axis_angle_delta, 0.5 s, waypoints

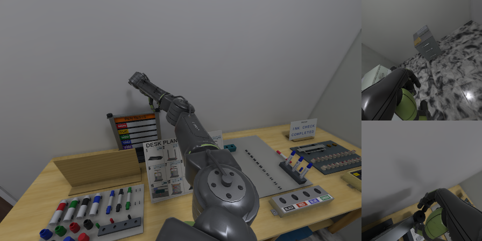R 481 -684 324, -1 -1 -100, -29 -96 1, 31, tips 15 24 124, 24 71 125, 6 70 125, -10 43 56, -22 41 51. L 521 566 351, -2 -3 -100, -66 -75 4, 19, tips 17 -23 106, 17 -71 108, 6 -44 74, -10 -40 66, -21 -39 60. Base. Head -66 31. Camera 60 -83 679, 34 -78 -52, -92 -40 0

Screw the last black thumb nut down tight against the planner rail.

right position: 0.0 0.0 0.2; rotation: 0.05 0.00 1.00 12.9; gripper: 3.3; thumb: 0.0 -0.2 0.0; index: 0.0 0.1 0.0; middle: 0.0 0.1 0.0; ring: 0.0 -0.2 0.8; little: 0.1 -0.3 0.5
left position: 0.0 0.0 0.0; rotation: 0.67 0.11 -0.74 0.5; gripper: 2.0; thumb: 0.0 0.0 0.0; middle: 0.0 0.0 -0.1; ring: 0.0 -0.1 -0.1; little: 0.0 0.0 0.0
base: 0.0 0.0 0.0
head: 0.1 0.0
